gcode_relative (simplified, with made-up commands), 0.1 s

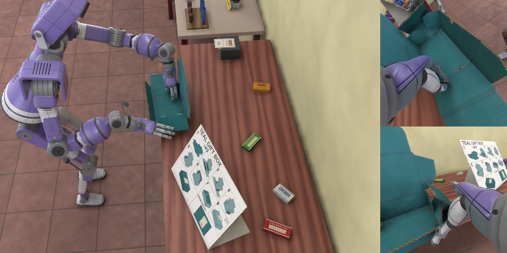R 510 -178 852, 52 46 -72, 79 -59 19, 96, tips 12 -20 118, 27 146 94, 4 153 102, -18 145 97. L 569 104 810, 1 25 -97, -9 97 25, 27, tips 12 -44 123, 22 -55 124, 3 -117 121, -13 -107 121. Base. Camera 593 -1410 2399, 3 62 -79, 100 -8 -2

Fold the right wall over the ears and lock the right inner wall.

T1 G91 G1 X0.2 Y0.1 Z-0.8
T2 G91 G1 X0.0 Y0.0 Z0.0 A0.0 B0.0 C0.0 S12.0
